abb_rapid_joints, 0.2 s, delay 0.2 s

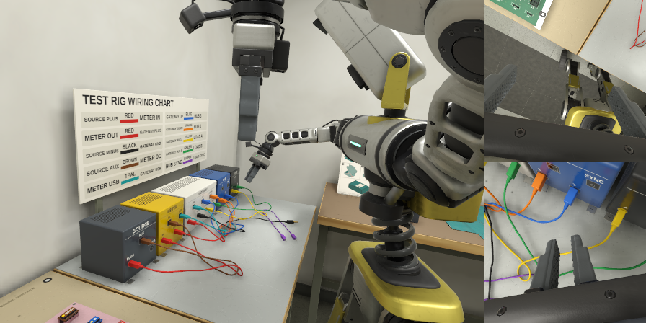R joints 101 104 -112 87 110 -57 -47, 361 -575 128, 46 19 -87, 38 -93 0, 16. L joints 138 54 -100 106 -54 110 -124, 344 242 423, 0 0 -100, 0 -100 0, 110. Torso joints 480. Base. Camera 329 635 453, 5 -98 -20, -100 -7 6
T_ROB_R: MoveAbsJ [100.9,103.6,-111.7,86.6,110.0,-56.9,-47.0], vmax, fine, tool0;
T_ROB_R: g_MoveTo 15.9;
T_ROB_L: MoveAbsJ [137.9,54.4,-99.9,106.0,-54.3,110.0,-124.4], vmax, fine, tool0;
T_ROB_L: g_MoveTo 110.0;
Set_torso [480.0];
Set_base [0.0,0.0,0.0];

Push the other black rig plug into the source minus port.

T_ROB_R: MoveAbsJ [100.9,101.3,-112.6,83.3,119.1,-70.3,-79.2], vmax, fine, tool0;
Set_base [0.2,-0.1,0.0];
